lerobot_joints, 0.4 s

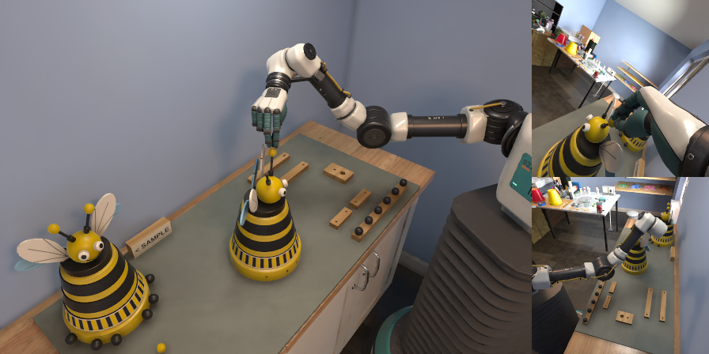R joints 78 27 62 72 -100 -35, 639 -291 370, 22 42 -88, 54 70 46, 0, tips 15 42 124, 24 50 125, 7 52 125, -9 40 62, -21 39 56. Torso joints 342. Base. Camera 924 480 928, -25 -73 -63, -94 33 -1
{"j1.pos": 78.4, "j2.pos": 27.2, "j3.pos": 62.2, "j4.pos": 72.4, "j5.pos": -100.1, "j6.pos": -35.3, "grip.pos": 0, "thumb_x.pos": 14.6, "thumb_y.pos": 42.2, "thumb_z.pos": 123.9, "index_x.pos": 23.6, "index_y.pos": 50.3, "index_z.pos": 125.2, "middle_x.pos": 6.5, "middle_y.pos": 51.7, "middle_z.pos": 124.6, "ring_x.pos": -9.4, "ring_y.pos": 39.7, "ring_z.pos": 61.6, "little_x.pos": -20.9, "little_y.pos": 39.1, "little_z.pos": 55.6, "t1.pos": 342.2, "forward.pos": 0.0, "left.pos": 0.0, "turn_left.pos": 0.0}

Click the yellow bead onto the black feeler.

{"j1.pos": 77.7, "j2.pos": 26.7, "j3.pos": 62.5, "j4.pos": 71.6, "j5.pos": -99.9, "j6.pos": -35.7, "grip.pos": 0, "thumb_x.pos": 15.0, "thumb_y.pos": 45.5, "thumb_z.pos": 122.8, "index_x.pos": 22.9, "index_y.pos": 48.1, "index_z.pos": 124.3, "middle_x.pos": 6.5, "middle_y.pos": 50.2, "middle_z.pos": 123.8, "ring_x.pos": -10.0, "ring_y.pos": 41.3, "ring_z.pos": 60.0, "little_x.pos": -20.7, "little_y.pos": 40.1, "little_z.pos": 55.1, "t1.pos": 342.2, "forward.pos": 0.0, "left.pos": 0.1, "turn_left.pos": 0.0}
